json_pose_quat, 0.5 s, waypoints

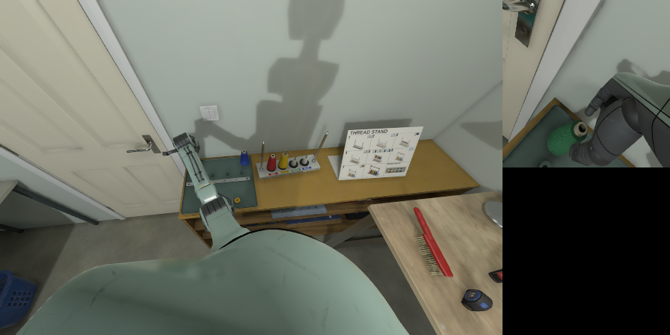R 525 587 126, 0 0 -100, 79 61 0, 35, tips 19 18 149, 19 93 150, 8 52 89, -13 49 79. Base. Head 24 54. Camera 97 30 865, 54 24 -81, 41 -91 0
{"arm": {"position": [0.525, 0.587, 0.126], "rotation": [0.001, -0.440, -0.898, 0.002], "gripper": 0.035, "thumb": [0.019, 0.018, 0.149], "index": [0.019, 0.093, 0.150], "middle": [0.008, 0.052, 0.089], "ring": [-0.013, 0.049, 0.079]}, "base": [0.000, 0.000, 0.000], "head": [0.420, 0.937]}

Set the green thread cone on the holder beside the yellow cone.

{"arm": {"position": [0.526, 0.588, 0.099], "rotation": [0.001, -0.440, -0.898, 0.001], "gripper": 0.024, "thumb": [0.019, 0.026, 0.149], "index": [0.019, 0.084, 0.150]}}
